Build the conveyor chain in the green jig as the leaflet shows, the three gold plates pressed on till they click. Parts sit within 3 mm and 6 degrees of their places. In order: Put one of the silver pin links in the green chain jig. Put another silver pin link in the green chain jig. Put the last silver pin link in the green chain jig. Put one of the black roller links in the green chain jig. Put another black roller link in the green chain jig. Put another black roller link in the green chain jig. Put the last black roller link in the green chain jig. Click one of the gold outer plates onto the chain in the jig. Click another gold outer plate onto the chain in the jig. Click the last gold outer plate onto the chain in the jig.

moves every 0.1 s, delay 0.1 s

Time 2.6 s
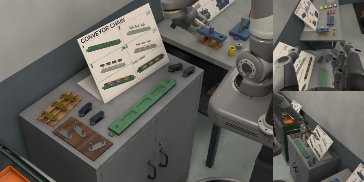C542 R553729614528564572581524447102t500430680i530578682m500555681r470544688e594616528

Rt500509499i500494500m500495498r500479497 B457500499
Rt500511499i500494500r500480496 B455500499
Rt500512498i500494500r500480495 B461500499
Rt500512497i500494500r500480494 B473500500
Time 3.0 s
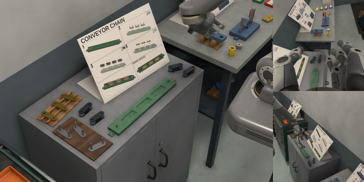C542 R570729604528564572581525447087t500439678i530570682m500549678r470520685e608616519

Ri500494499r500481493
Ri500494499r500481492
Ri500494499r500485493
Ri500494499r500489493
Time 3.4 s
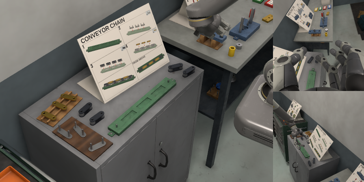C542 R573729602528564572581524447076t500449676i530562681m500549678r470497677e614616516

Ri500494499r500493495
Ri500494498r500496495
Ri500494498r500496495
Ri500495498r500496495
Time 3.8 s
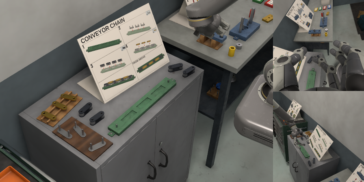C542 R573729602528564572581524447076t500450676i530555679m500549678r470488670e614616516

Rr500496495
Rr500496495
R498500500500501500500r500497495
R493502497500505500500r500497495
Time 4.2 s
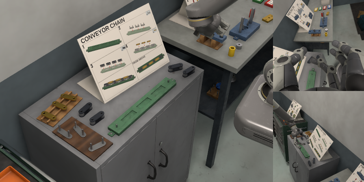C542 R573729602529564571581524446076t500450676i530551678m500549678r470482663e614616516

R487504493499509500500r500497495
R479506490498513500500r500497495
R475508488498517500500r500497495
R474509487498518499500r500498495
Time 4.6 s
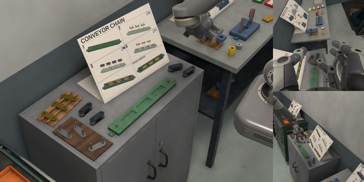C542 R566731598539565565571523434076t500450676i530551678m500549678r470479658e607617522

R474509487498518499500r500498495
R475509486498518500500r500498495
R475508487499518501500r500498494
R475508488499518501500r500498494
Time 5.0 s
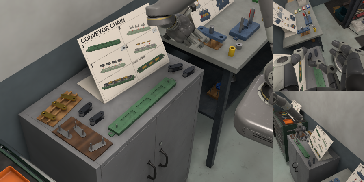C542 R555735591556567549549521416076t500450676i530551678m500549678r470477652e591624534

R475509488498518500500r500499494
R475509488498518500500r500499494
R475508487498518501500r500499494
R476508487498518501500r500499494
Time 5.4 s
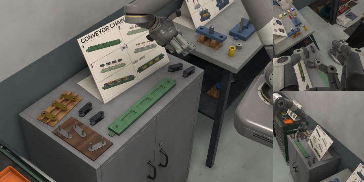C542 R544739585567568530523519405076t500450676i530551678m500549678r470475644e577634541

R476508487499518501500r500499494
R476509488499518502500r500499494
R476509488498518502500r500499494
R477508488498518502500r500500494
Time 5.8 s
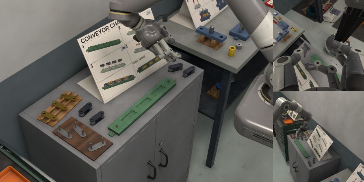C542 R533742579571570509495517402076t500450676i530551678m500549678r470474636e566643546

R476508488499517502500r500500494
R476508487499517502500r500500494
R477509487499518502500r500500494
R478509488499519502500r500500494
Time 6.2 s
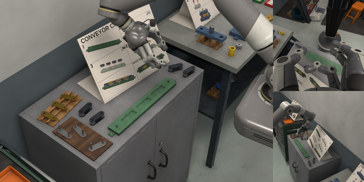C542 R522746572569572488468515406076t500450676i530551678m500549678r470473629e559653550

R477508488499519502500r500501494e492519512
R477508488499518502500r500501494e494517511
R477508488500518502500r500501495e495515509
R477508487500518502500
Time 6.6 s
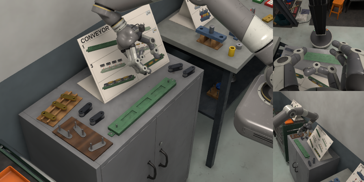C542 R511750566561573469443513419076t500450676i530551678m500549678r470474621e555661554

R478508487500518503500
R478508487500519503500
R477508487500519503500
R477508487500518503500
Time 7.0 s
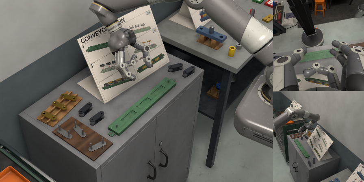C542 R500753559548574454422512438076t500450676i530551678m500549678r470475619e553667557

R477509487500518503500
R478508487501519503500
R478508487501519503500
R477507486501519503500
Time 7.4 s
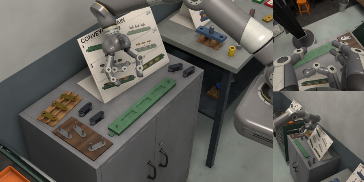C542 R489757553532576443408510462076t500450676i530551678m500549678r470475619e552668558

R477508486501519503500
R478508486501519503500
R478508487502519503500
R477508487502519503500
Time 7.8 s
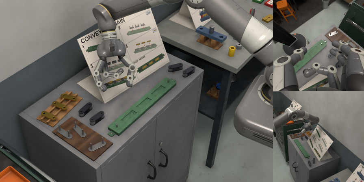C542 R479761546513577438401508490076t500450676i530551678m500549678r470475619e553666558

R477508486502519502500
R478509486502519502500
R478509485502519503500
R478508485502519502500
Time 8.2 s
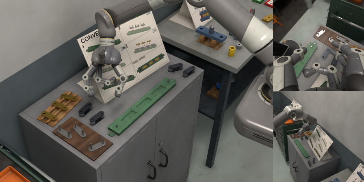C542 R468765540494579439402506518076t500450676i530551678m500549678r470475619e554663555

R480507487502517502500
R489504493502510502500
R497501499501504501500
hold
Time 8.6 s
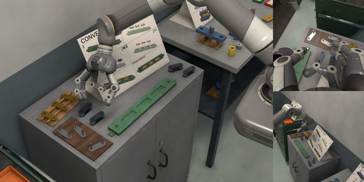C542 R460768535481580443407504537076t500450676i530551678m500549678r470475619e554660551

R501500501
R498501498501502501500
R489504492501509501500
R481507487502515500500
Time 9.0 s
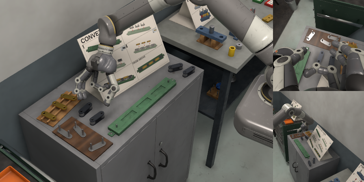C542 R459768535478580444409503540076t500450676i530551678m500549678r470475619e554659551

R478509484502518500500
R477509483502518501500
R478510485502519501500
R479510486503518501500
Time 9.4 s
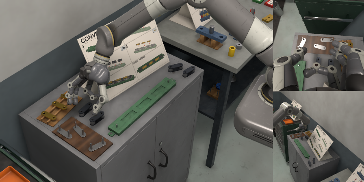C542 R449772528465581453422502563076t500450676i530551678m500549678r470475619e552658544

R484509489502514501500
R489506492501510501500
hold
R499501500501501500500
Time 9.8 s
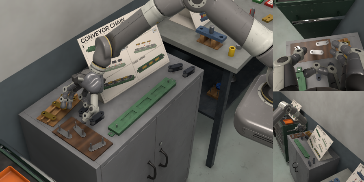C542 R443776524456582462436501576076t500450676i530551678m500549678r470475619e549657538

R500500500
hold
hold
R501501500
R501507498
